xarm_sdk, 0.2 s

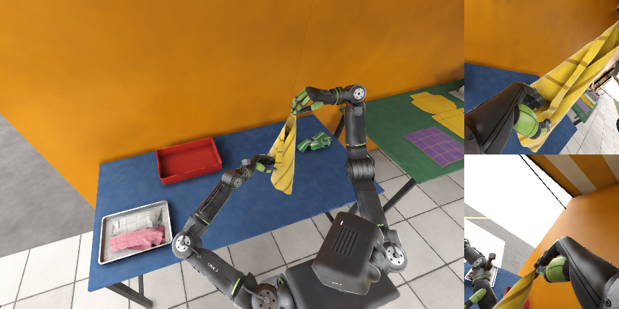R 543 -98 1389, 15 73 -66, 15 65 75, 0, tips 13 43 124, 21 48 125, 7 50 127, -12 47 122, -28 49 109. L 516 -27 1127, -27 -91 -31, -96 28 0, 32, tips 16 -25 124, 21 -72 125, 4 -73 125, -12 -75 121, -27 -77 109. Base. Camera -31 335 1909, 64 -20 -74, -31 -95 -2
right.set_servo_cartesian([543.4, -98.1, 1388.8, 131.5, -0.7, 167.7])
right.set_gripper_position(0)
right.move_thumb(13.0, 42.6, 124.3)
right.move_index(20.9, 47.9, 124.9)
right.move_middle(7.2, 50.1, 127.0)
right.move_ring(-12.2, 47.3, 121.9)
right.move_little(-28.0, 48.6, 109.5)
left.set_servo_cartesian([515.5, -27.3, 1126.8, 179.9, -71.8, -106.5])
left.set_gripper_position(286)
left.move_thumb(15.5, -24.8, 123.6)
left.move_index(20.9, -71.5, 125.0)
left.move_middle(3.7, -72.6, 125.0)
left.move_ring(-12.2, -75.1, 121.4)
left.move_little(-27.5, -76.8, 108.9)
base.move(0.0, 0.0, 0.0)

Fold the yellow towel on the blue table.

right.set_servo_cartesian([543.3, -98.1, 1388.9, 131.5, -0.7, 167.7])
right.move_thumb(20.0, 77.1, 105.3)
right.move_index(18.2, 29.2, 115.8)
right.move_middle(4.8, 37.2, 119.7)
right.move_little(-28.0, 48.5, 109.5)
left.set_servo_cartesian([513.4, -36.5, 1124.6, 179.9, -71.8, -106.4])
left.set_gripper_position(347)
left.move_thumb(14.7, -19.4, 124.4)
left.move_index(20.9, -73.6, 124.8)
left.move_middle(3.7, -74.3, 124.8)
left.move_ring(-12.2, -74.9, 121.4)
left.move_little(-27.4, -77.3, 108.9)
base.move(0.0, 0.2, 0.0)
